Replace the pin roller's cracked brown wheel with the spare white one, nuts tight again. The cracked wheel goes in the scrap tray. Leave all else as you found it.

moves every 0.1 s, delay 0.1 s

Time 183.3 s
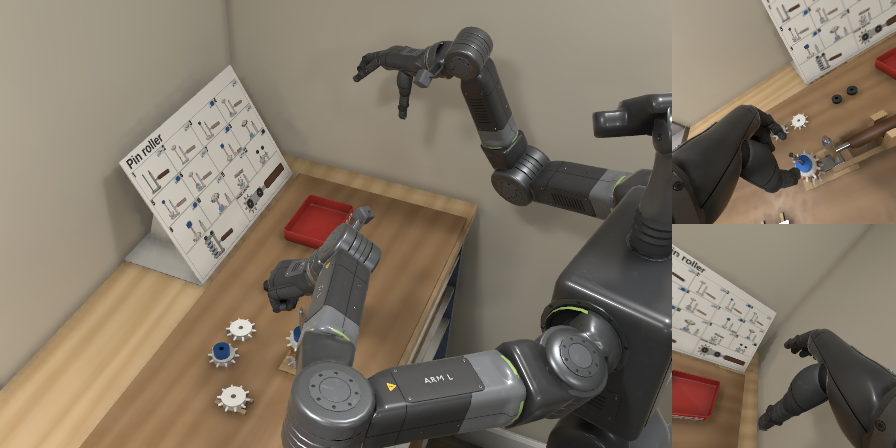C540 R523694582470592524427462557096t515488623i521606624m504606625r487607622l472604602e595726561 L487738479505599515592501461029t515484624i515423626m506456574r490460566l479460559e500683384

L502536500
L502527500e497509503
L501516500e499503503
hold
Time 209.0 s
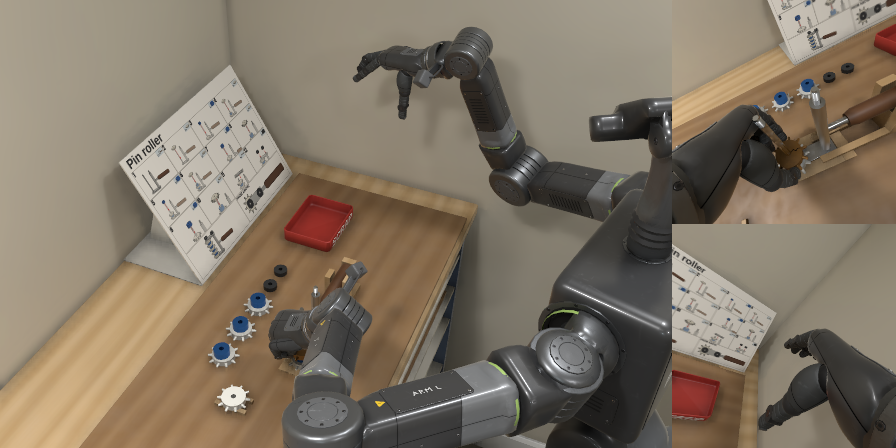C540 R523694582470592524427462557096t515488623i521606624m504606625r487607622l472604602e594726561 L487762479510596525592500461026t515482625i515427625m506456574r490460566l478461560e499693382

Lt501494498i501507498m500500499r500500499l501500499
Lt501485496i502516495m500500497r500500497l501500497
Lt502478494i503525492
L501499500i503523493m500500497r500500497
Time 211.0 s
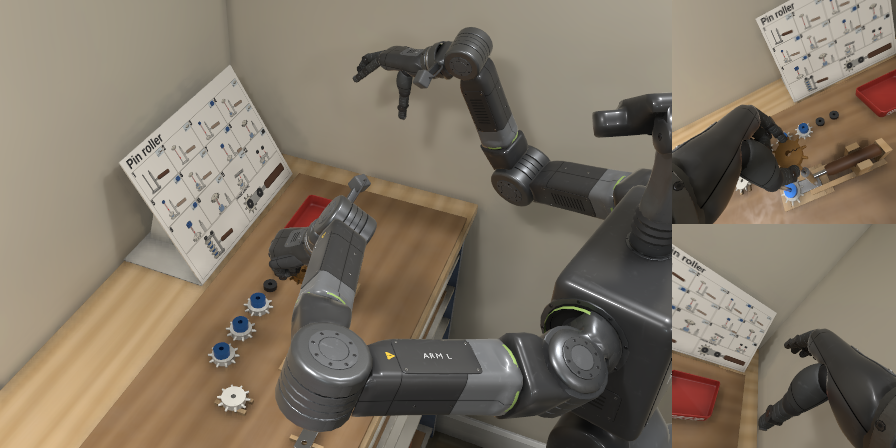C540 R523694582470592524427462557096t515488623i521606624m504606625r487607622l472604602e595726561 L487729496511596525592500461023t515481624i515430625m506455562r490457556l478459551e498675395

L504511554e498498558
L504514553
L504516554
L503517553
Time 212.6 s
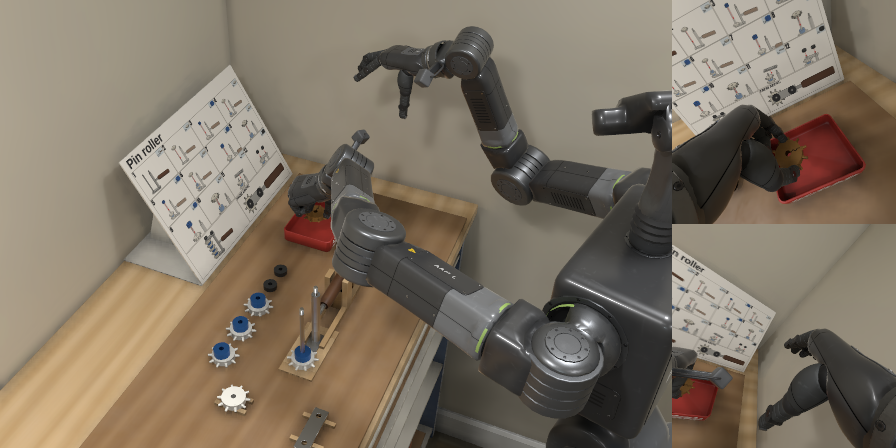C540 R523694583470592524427462557096t515488623i521606624m504606625r487607622l472604602e595726561 L490757569510596525592500461023t515481624i515430625m506455562r490457556l478459551e514695469

hold
hold
Lt501476494
hold
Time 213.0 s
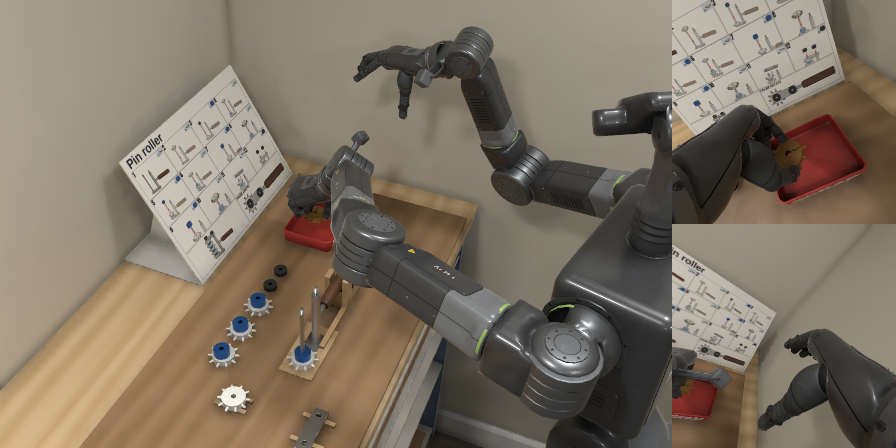C540 R523694583470592524427462557096t515488623i521606624m504606625r487607622l472604602e595726561 L490757569510596525592500461023t515481624i515430625m506455562r490457556l478459551e514695469

L499499497
hold
hold
hold
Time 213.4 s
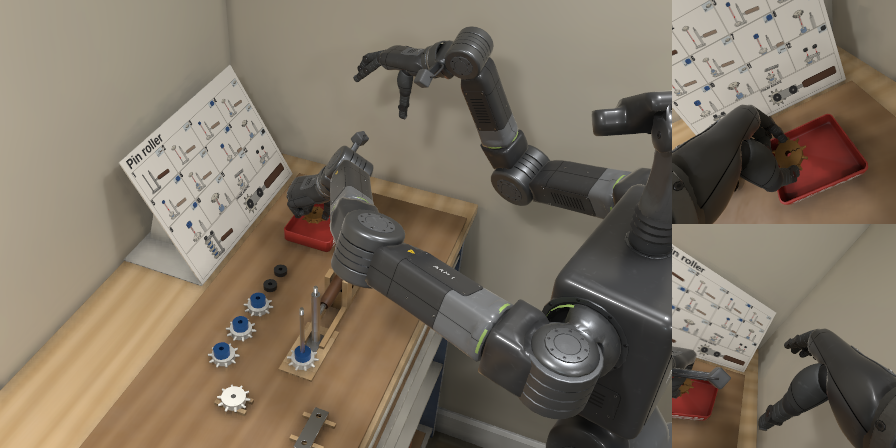C540 R523694583470592524427462557096t515488623i521606624m504606625r487607622l472604602e595726561 L490757568510596525592500461023t515481624i515430625m506455562r490457556l478459551e514695469

L499507498
L498516497
L499523497
L500524498
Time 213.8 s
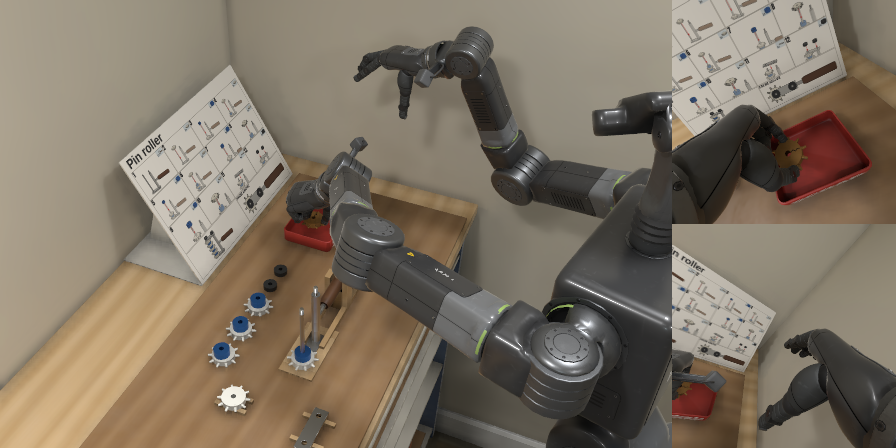C540 R523694583470592524427462557096t515488623i521606624m504606625r487607622l472604602e595726561 L489762568510596525592500461023t515481624i515430625m506455562r490457556l478459551e514697469

L500519499e503518501
L501512499e502515500
L500505498e501509500
hold
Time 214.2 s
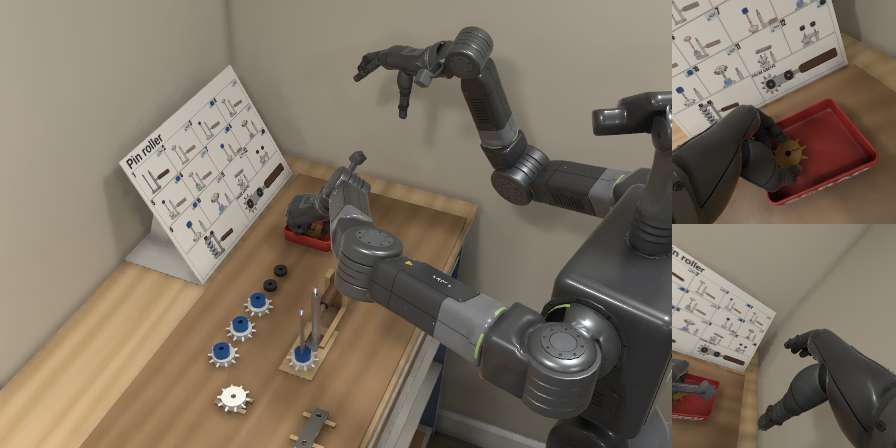C540 R523694583470592524427462557096t515488623i521606624m504606625r487607622l472604602e595726561 L489769568510596525592500461023t515481624i515430625m506455562r490457556l478459551e515703469

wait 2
L501499499t501487498i502513497
Lt499500500i500501500
Lt500501500i500499500
Lt500501500i500498500
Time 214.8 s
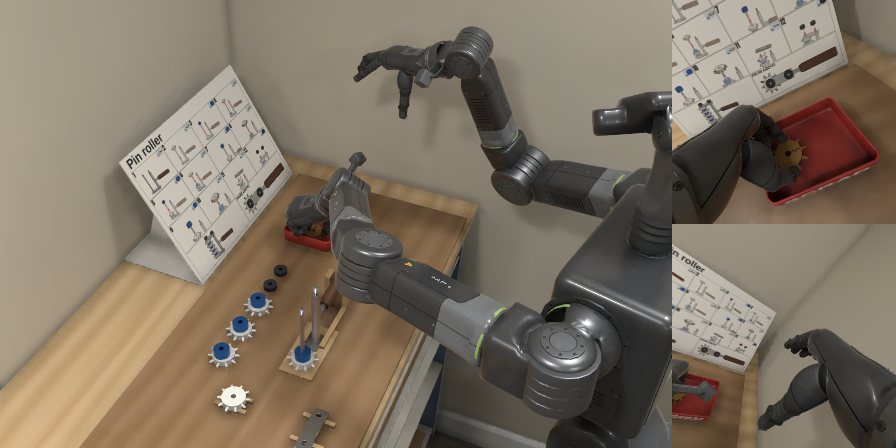C540 R523694583470592524427462557096t515488623i521606624m504606625r487607622l472604602e595726561 L489769568510596525592500462024t514481625i515429625m506455562r490457556l478459551e515704469

Lt500501500i500498500
Lt500502500i500498500
Lt501505500i500494500m500501504r500500503l500500503
Lt501503500i500495500m500501506r500501504l500501503
Lt501501500m500499507r500502507l501502506
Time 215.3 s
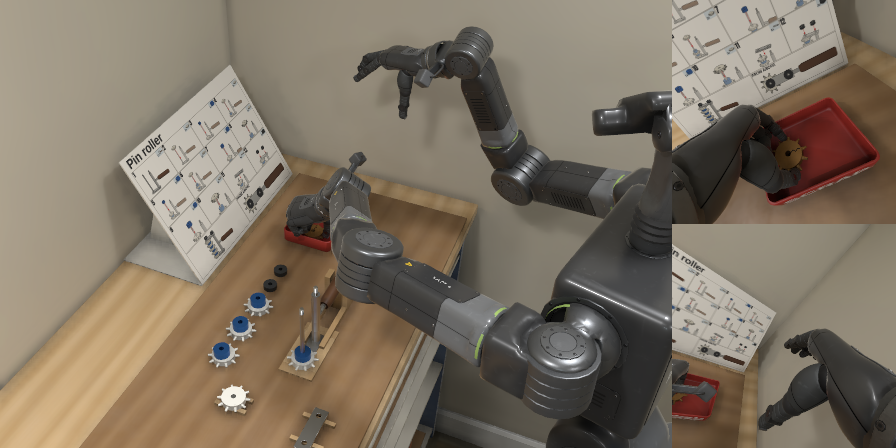C540 R523694583470592524427462557096t515488623i521606624m504606625r487607622l472604602e595726561 L489769568510596525592500462031t515486625i515424626m506456564r490458557l478459552e515704469

Lt500499500m500500506l500501504
Lm500500505r500500504l500500503
Lt500499500m500501504r500500502l500500502
L500493498r500500502
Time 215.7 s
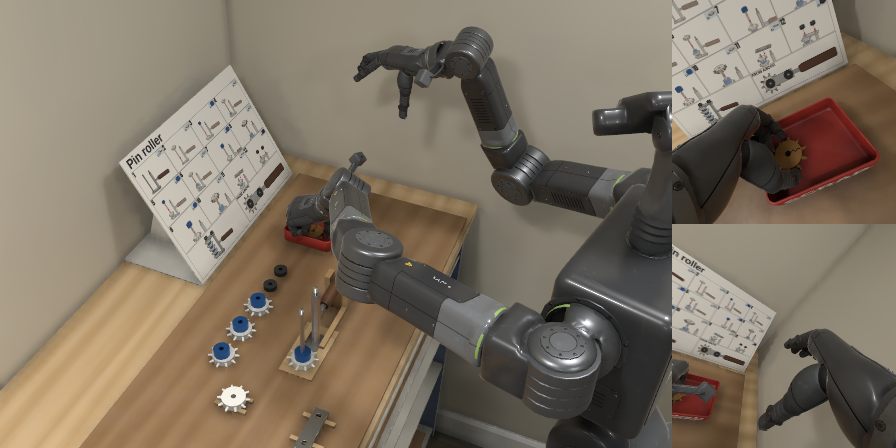C540 R523694583470592524427462557096t515488623i521606624m504606625r487607622l472604602e595726561 L489769568510596525592500461032t515486625i515422625m506456572r490459563l478460557e515704469

L500483498m500500502
L500470497m500500501r500500502l501500501
L499459494
L496455485l501500501
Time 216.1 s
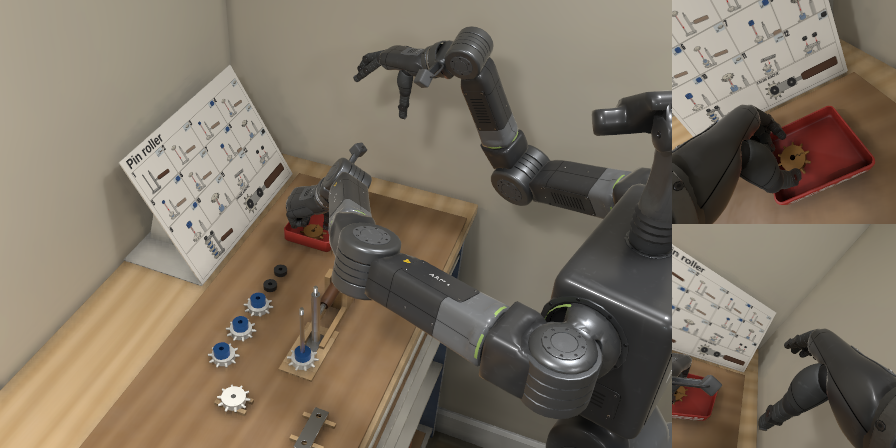C540 R523694583470592524427462557096t515488623i521606624m504606625r487607622l472604602e595726561 L489761568510596525592500461031t515485625i515422625m506456574r490459565l479461558e514701468

L492458471r500501500e478472471
L488465458e474471460
L487470451
L486472448
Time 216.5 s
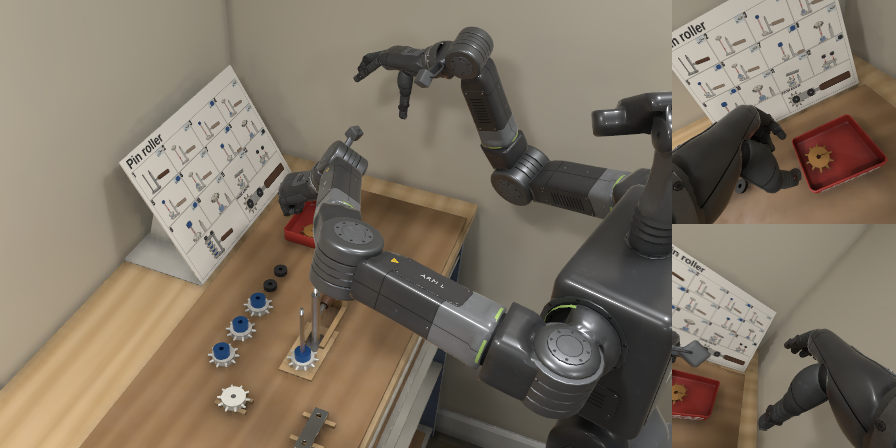C540 R523694583470592524427462557096t515488623i521606624m504606625r487607622l472604602e595726561 L486746556510596525592501462031t515485625i515422625m506456574r490460566l479461559e506690457

L486474447
L485475448
L485476447e488486449
L485480447e491490449
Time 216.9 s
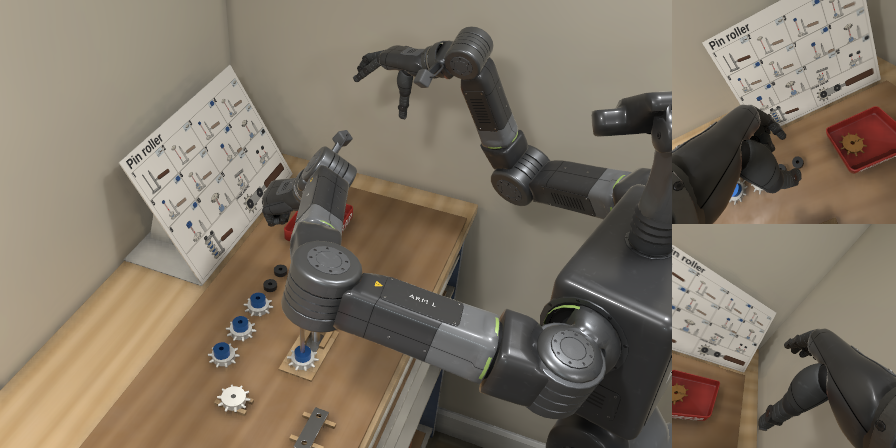C540 R523694583470592524427462557096t515488623i521606624m504606625r487607622l472604602e595726561 L480735535510596526592501462031t515485625i515422625m506456574r490460566l479461559e497683436

L485484445e494492446
L485489444
L485494444
L485499444
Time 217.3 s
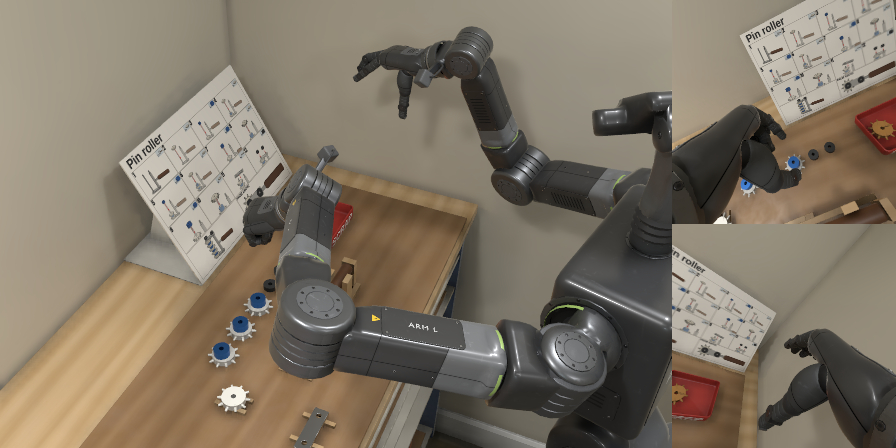C540 R523694582470592524427461557096t515488623i521606624m504606625r487607622l472604602e595726560 L474730513510596526592501462031t515485625i515422625m506456574r490460566l479461559e495679414

L484500444
L485500444e510507447
L485500444
L485501444
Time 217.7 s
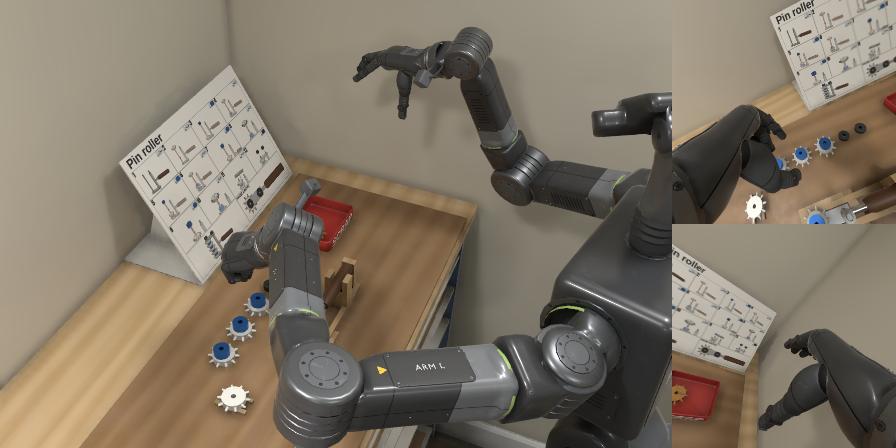C540 R523694582470592524427462557096t515488623i521606624m504606625r487607622l472604602e595726561 L467730489510596526592501462031t515485625i515422625m506456574r490460566l479461559e497683391

L485501445
L486504446
L486511448
L489523457
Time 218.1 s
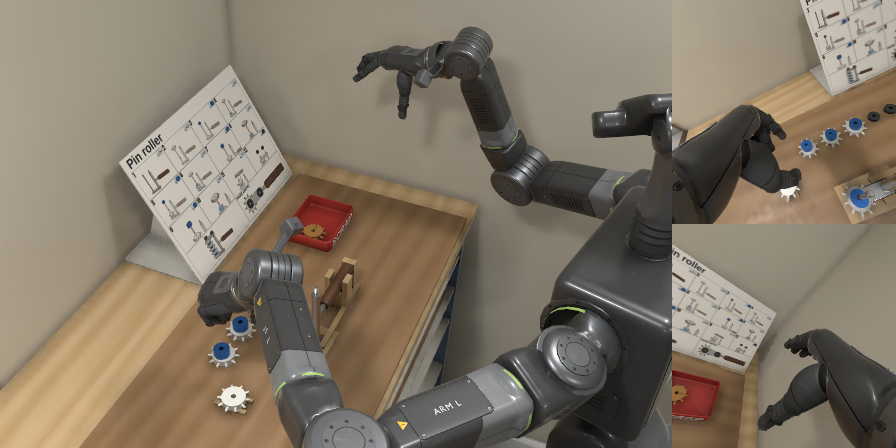C540 R523694582470592524427462557096t515488623i521606624m504606625r487607622l472604602e595726561 L461732467510596526592501462031t515485625i515422625m506456574r490460566l479461559e504689372

L493538471
L497548486e506509491
L499551495e500506499
L501545499
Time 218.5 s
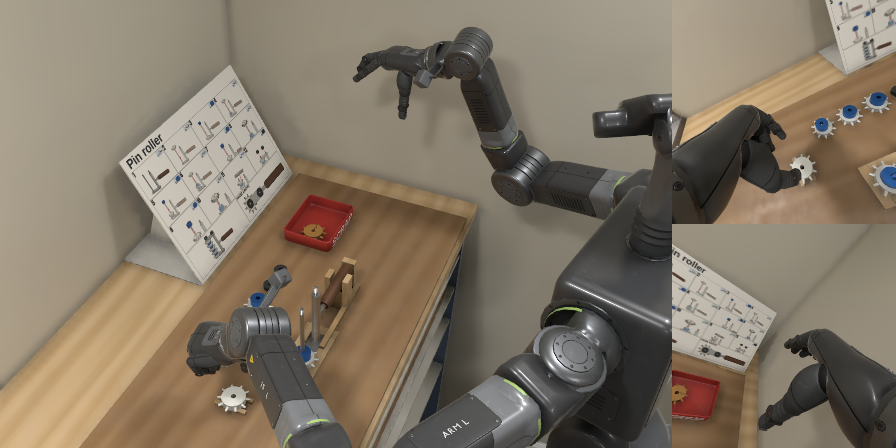C540 R523694582470592524427462557096t515488623i521606624m504606625r487607622l472604602e595726561 L458748456510596525592500461031t515485625i515422625m506456574r490460566l479461559e510694363

L502533500
L502518500
L501507500
hold
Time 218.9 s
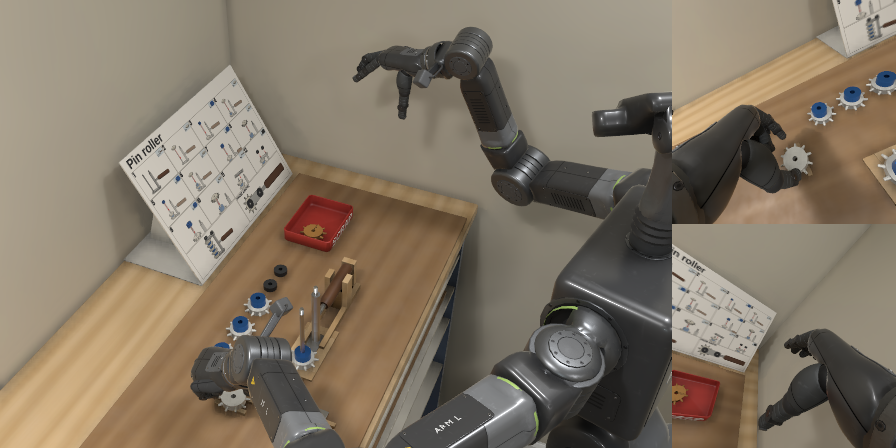C540 R523694582470592524427462557096t515488623i521606624m504606625r487607622l472604602e595726561 L458760456510596525592500461031t515485625i515422625m506456574r490460566l479461559e509696364

hold
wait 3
L503498502
hold
hold
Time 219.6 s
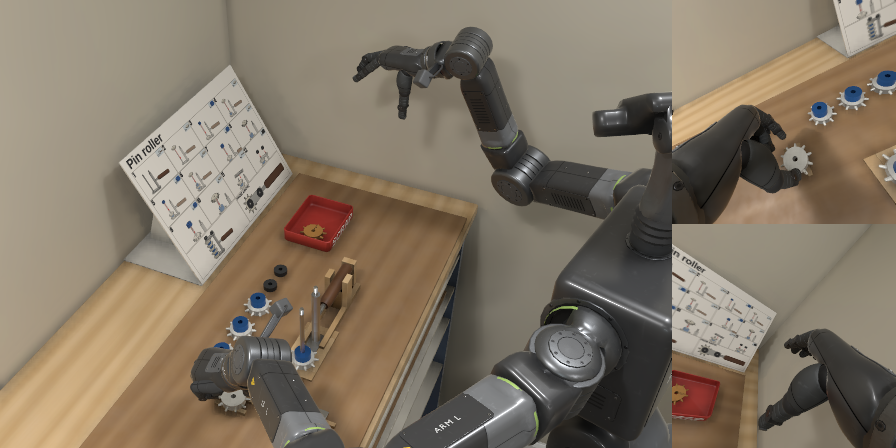C540 R523694582470592524427462557096t515488623i521606624m504606625r487607622l472604602e595726560 L458761456510596525592500462031t515485625i515422625m506456574r490460566l479461559e508696365

hold
L501507500t500505500i500495500
L501515500500499500500t500507500i500493500
L501519500i500493500
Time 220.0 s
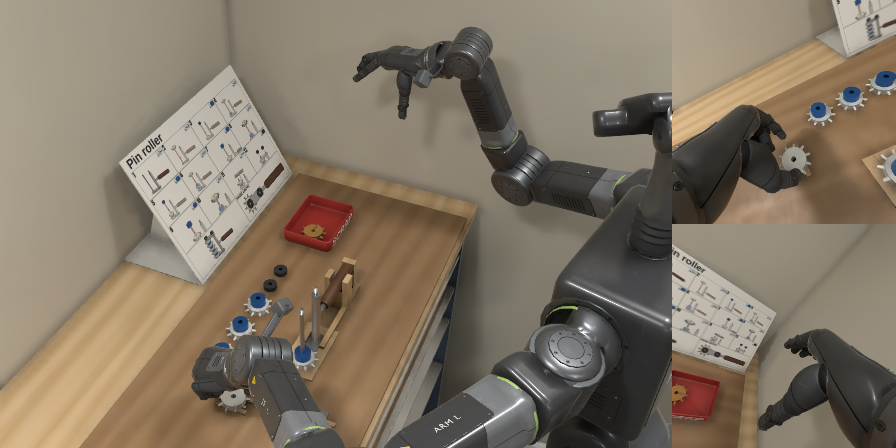C540 R523694582470592524427462557096t515488623i521606624m504606625r487607622l472604602e595726560 L458761456510596525592500461032t515486625i515421626m506456574r490460566l479461559e508697365

L501516500
L502510500
hold
hold
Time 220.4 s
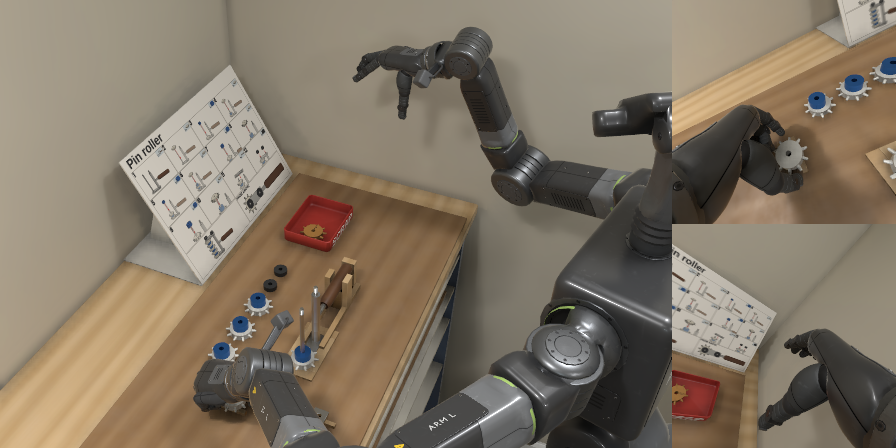C540 R523694582470592524427462557096t515488623i521606624m504606625r487607622l472604602e595726560 L458769456510596525593500462042t515492625i515414626m506456574r490460566l479461559e507698366

hold
Lt500497500i500502500
L500497500t500491500i500508500
Lt500488500i500512500
Lt500489500i500512500
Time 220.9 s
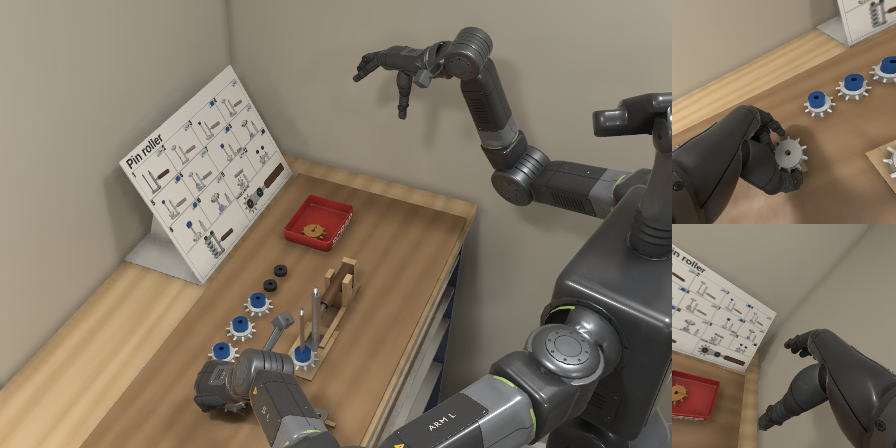C540 R523694582470592524427462557096t515488623i521606624m504606625r487607622l472604602e595726560 L458768456510596525593500462038t515489625i515416626m506456574r490460566l479461559e507698366

Lt500491500i500512500
Lt500491500i500513500
Lt501498499i501506499
Lt501488497i502513496m500500497r500499498l500500498
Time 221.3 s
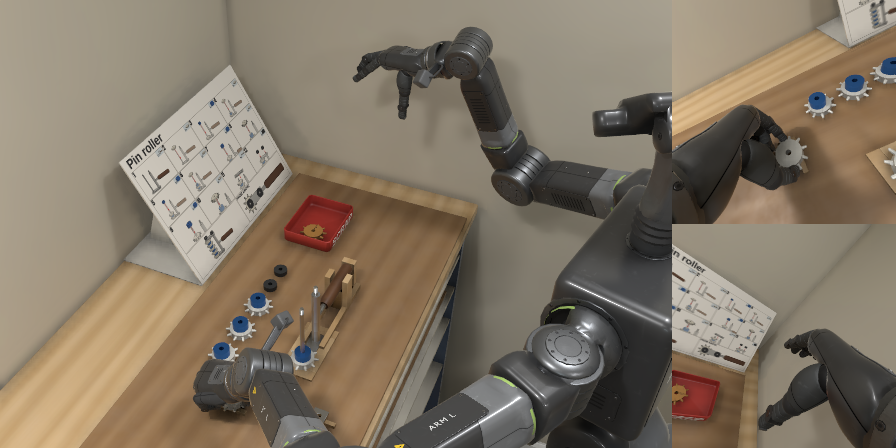C540 R523694582470592524427462557096t515488623i521606624m504606625r487607622l472604602e595726560 L458768456510596525593500462024t515480625i515427626m506456574r490460566l479461559e507698366

Lt502478494i503521493r500500497
Lt502475493i503521493m500500497l500500497
L501497500t501482496i502516496m500500497r500500497
L502489500t500488498i501511498m500500497r500500497l501499498
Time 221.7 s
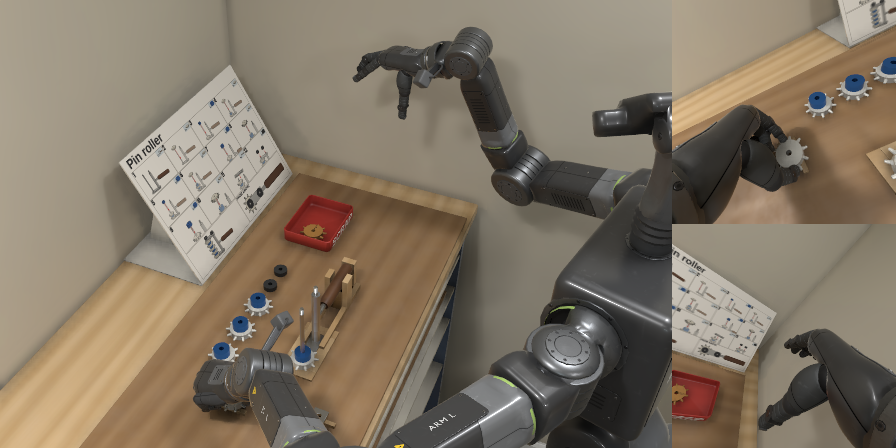C540 R523694582470592524427462557096t515488623i521606624m504606625r487607622l472604602e595726560 L458768456510596525593500462022t515480624i515429625m506456571r490460563l479460557e507698366

L502477500m500500497l501499498
L501463500t501489498m500500497r500500497l501499498
L501452500m500500497l500500498
L502445501t501487498i502513498m500500497r500499497l500500498
